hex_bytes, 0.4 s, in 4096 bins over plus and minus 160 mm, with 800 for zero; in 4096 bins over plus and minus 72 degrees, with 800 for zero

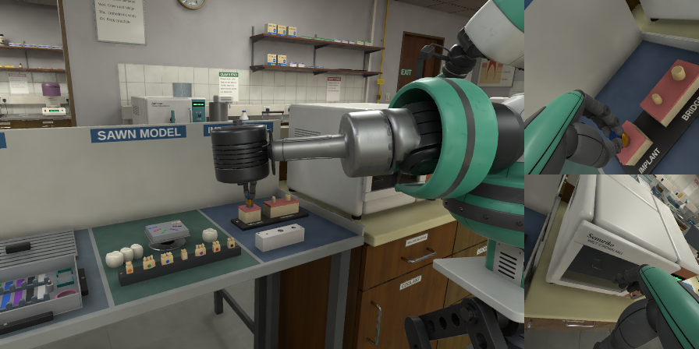R 456 78 932, 0 100 0, -14 0 99, 96, tips 15 -12 123, 21 106 124, 4 106 125, -13 107 122, -28 104 102. L -30 315 997, 1 100 -2, 23 -2 -97, 3, tips 16 -37 124, 25 -52 124, 6 -59 125, -10 -40 60, -21 -39 54. Base. Camera 411, 0 24 97, 100 -2 0

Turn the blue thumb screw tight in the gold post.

8008008008008008000008008008008008008008008008008008008008008008007F48017EE8067F8BE8FFF8008008008008008008008008007F57EC7DB7FC7F17EE800800800
